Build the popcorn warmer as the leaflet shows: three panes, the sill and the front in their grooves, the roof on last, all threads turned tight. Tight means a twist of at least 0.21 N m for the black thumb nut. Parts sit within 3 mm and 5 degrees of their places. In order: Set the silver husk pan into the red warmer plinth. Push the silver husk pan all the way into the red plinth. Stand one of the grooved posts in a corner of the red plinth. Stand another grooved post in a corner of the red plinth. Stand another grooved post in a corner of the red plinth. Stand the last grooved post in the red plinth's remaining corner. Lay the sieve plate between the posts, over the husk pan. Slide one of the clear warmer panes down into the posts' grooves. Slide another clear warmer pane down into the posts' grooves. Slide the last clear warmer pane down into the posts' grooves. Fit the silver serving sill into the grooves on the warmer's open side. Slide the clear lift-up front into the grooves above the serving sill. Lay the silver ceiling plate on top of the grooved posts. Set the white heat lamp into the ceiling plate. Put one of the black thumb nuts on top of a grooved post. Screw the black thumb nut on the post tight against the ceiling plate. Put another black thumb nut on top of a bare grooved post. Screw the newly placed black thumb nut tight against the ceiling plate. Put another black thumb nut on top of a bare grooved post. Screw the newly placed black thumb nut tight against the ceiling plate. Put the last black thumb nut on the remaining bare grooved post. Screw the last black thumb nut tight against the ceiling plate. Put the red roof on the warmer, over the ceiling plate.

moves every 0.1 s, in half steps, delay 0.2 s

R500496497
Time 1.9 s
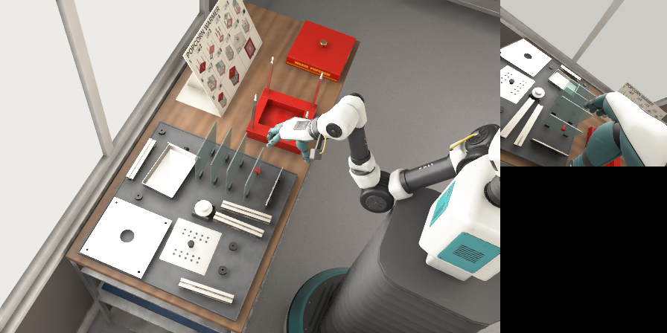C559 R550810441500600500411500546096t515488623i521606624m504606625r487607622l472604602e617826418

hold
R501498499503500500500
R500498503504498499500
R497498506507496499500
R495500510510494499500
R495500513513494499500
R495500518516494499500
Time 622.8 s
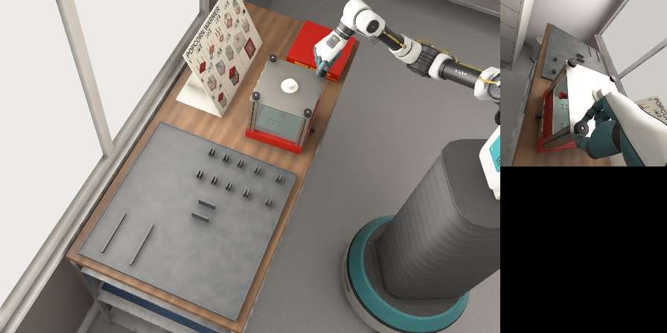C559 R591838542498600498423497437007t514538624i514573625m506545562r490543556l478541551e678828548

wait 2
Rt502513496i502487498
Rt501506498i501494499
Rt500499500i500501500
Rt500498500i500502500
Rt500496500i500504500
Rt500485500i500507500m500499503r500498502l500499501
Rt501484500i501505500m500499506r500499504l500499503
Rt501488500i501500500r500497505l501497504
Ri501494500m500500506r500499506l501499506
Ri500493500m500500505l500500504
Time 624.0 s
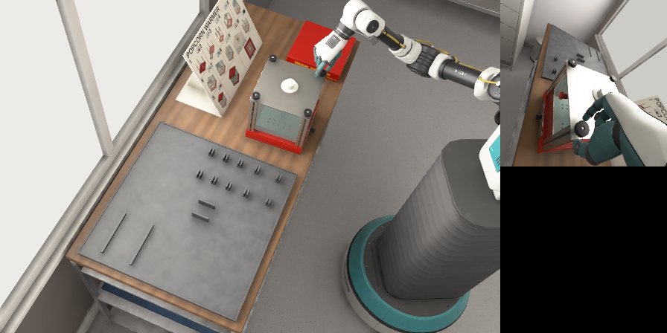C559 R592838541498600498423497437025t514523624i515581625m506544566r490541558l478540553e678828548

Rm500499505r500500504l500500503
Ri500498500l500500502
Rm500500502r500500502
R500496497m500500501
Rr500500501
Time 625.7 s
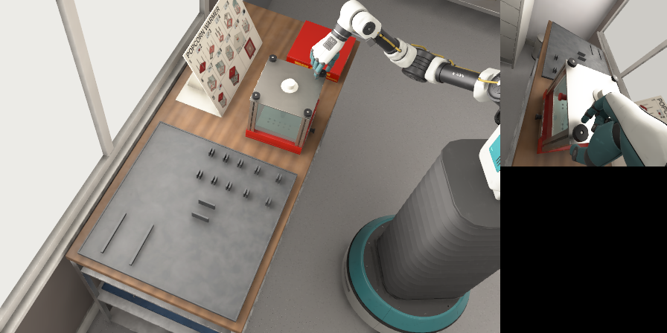C559 R590838540500600500423500437024t515520624i515574625m506543574r490540566l478539560e674829544

Rt500504500i500495500
Ri500495500
Rt500504500i500495500
Rt500504500i500495500
Rt500504500i500499500
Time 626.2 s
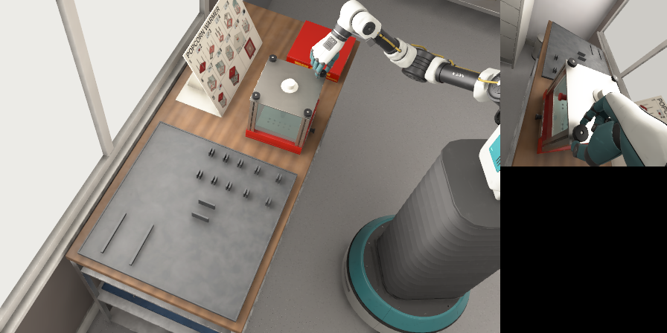C559 R590838540500600500423500437014t515526624i515566626m506543574r490540566l478539560e674829544

Rt500502500i500496499
Rt500506498i501492497m500500498r500500498l501500498
Rt500508498i501490497m500500497r500500497
Rt500509498i501490498m500500497l501500497
Rt501509498m500500497r500500497l501500497
Rm500500497r500500497
Rm500500497r500500497l500500498
Rm500500497r500500497l500500498
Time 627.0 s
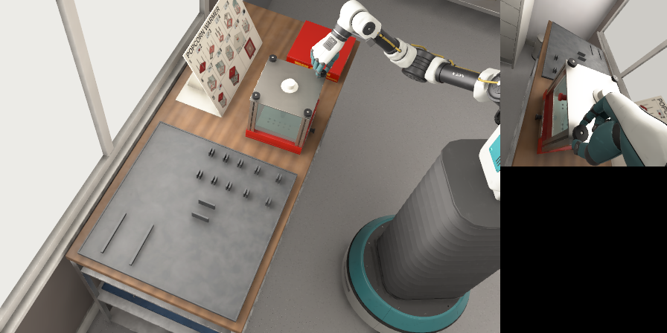C559 R590838540500600500423500436011t515528624i515564626m506544570r490540562l479539556e674829544

hold
Rm500500497r500501497l500501498
hold
Rm500500497l500501498
hold
Rm500501498r499501499l500501499
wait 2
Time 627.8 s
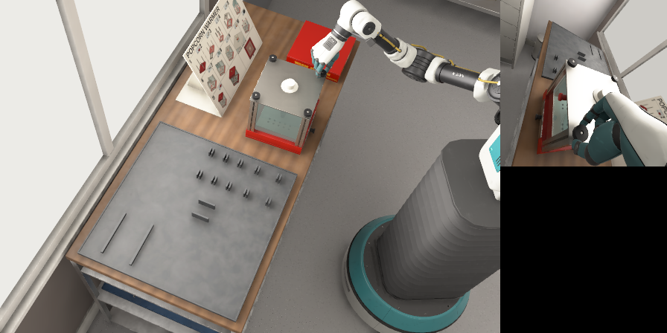C559 R590838540500600500423500436012t515528624i515564626m507545563r490541557l478541552e674829544

Rr500502499l500501499
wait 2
Rt500508498i501492498m500500501r500499501l500500501
Rt500498500i500502500m500500502r500499502l500499502
Rt500495500i501505500m500500503r500499503
Rt495496500i504504500l501499502
Rt489500500i510500500m500500502r500499502
Rt485505500i514495500m500500502l501500502
Rt487508500i513493500r500500502
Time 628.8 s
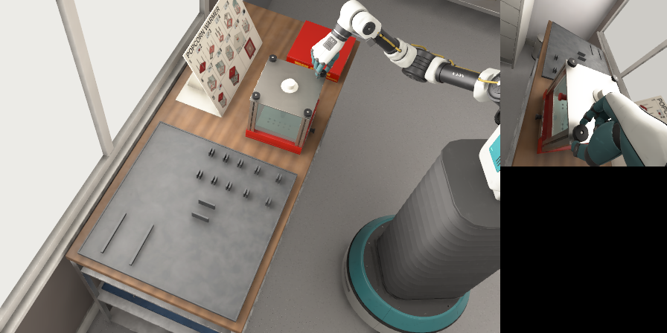C559 R590838540500600500423500437018t513524624i518568626m507545566r490542559l478541553e674829544

Rt495508500i506492500m500500502
Rt502510500i498491499l500500501
Rt508511499i494489497r500500501
Rt509507500i494492498
Rm500500501
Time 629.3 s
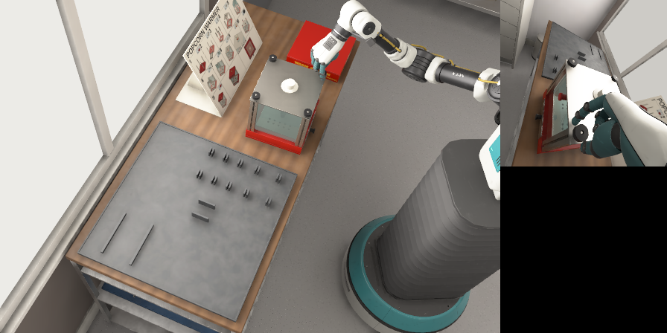C559 R590838540500600500423500437003t500534625i530558626m507545568r490542561l478541555e674829544

Rt509505499i495494498
Rt510505499i495494497l500500501
Rt511505498i494494497
Rt511506498i493494497r500500501
Rt511507498i493493497
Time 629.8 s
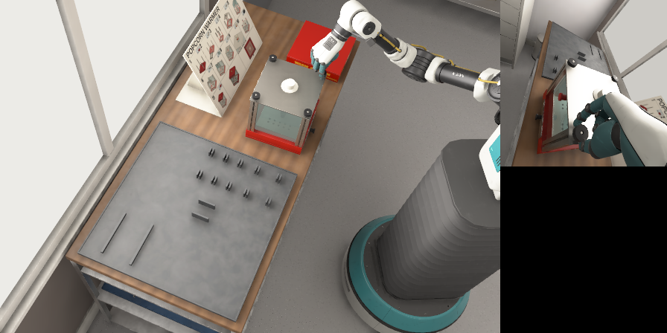C559 R590838540500600500423500436006t504532625i526560626m507545569r490541562l478541556e674829544

Rt510508497i494492497
Rt509510497i496491497
Rt505500500i497500500
Rt503498500i499503500
Rt502496500i500504500
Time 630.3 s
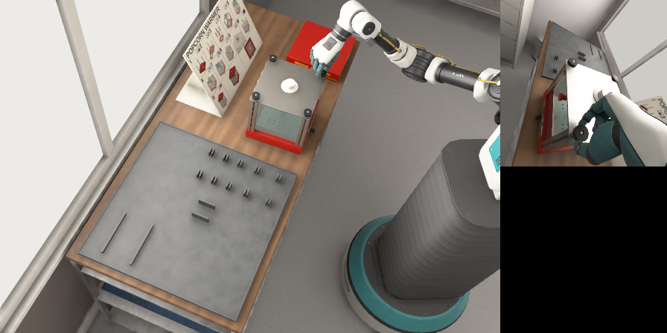C559 R590838540500600500423500436012t513528624i516564626m507545569r490541562l478541556e674829544

Rt498497500i502503500
Rt492499500i508501500
Rt486503500i513497500
Rt485507500i514493500
Rt491508500i509492500
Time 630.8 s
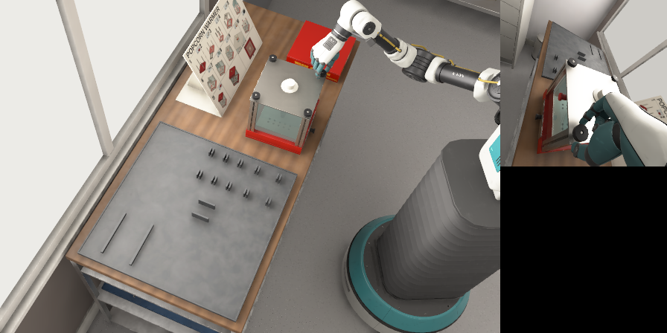C559 R590838540500600500423500437018t510524625i520568626m507545569r490541562l478541556e674829544

Rt499509500i501491499
Rt506511499i495490498
Rt508511499i493490497
Rt509506500i495493498
Rt509505499i495493497
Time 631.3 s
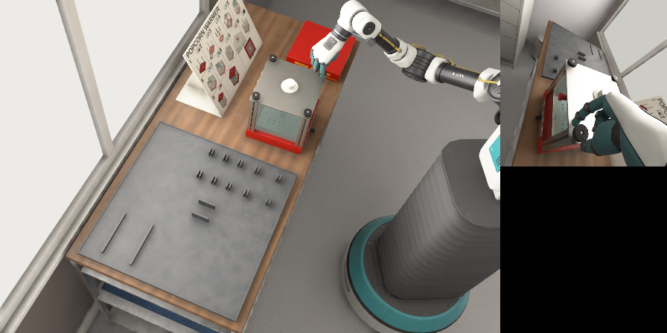C559 R590838540500600500423500437003t501534625i529558626m507545569r490541562l478541556e674829544

Rt510505499i495494498
Rt510505498i494494497
Rt511506498i493494497
Rt511507498i493493497
Rt511508498i494492497
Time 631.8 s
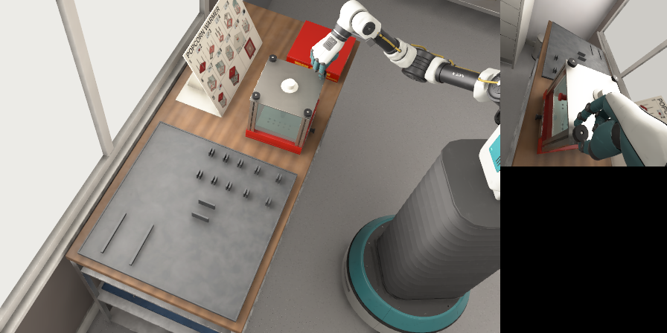C559 R590838540500600500423500436007t504531624i525561626m507545569r490541562l478541556e674829544

Rt510510497i495491497
Rt509511497
Rt504499500i498501500
Rt502496500i500504500
Rt500496500i501504500
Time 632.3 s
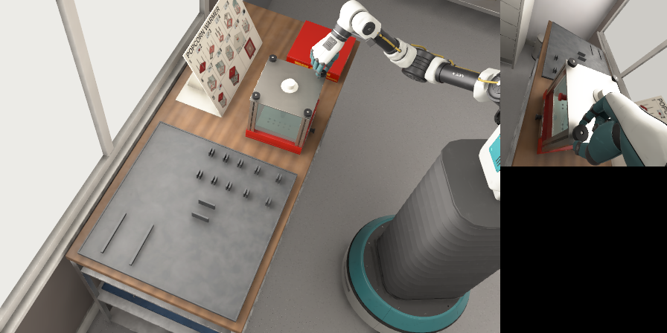C559 R590838540500600500423500436013t514527625i515565626m507545569r490541562l478541556e674829544

Rt494498500i505502500
Rt488502500i511498500
Rt485506500i514494500
Rt488509499i511492499
Rt496509499i504492499
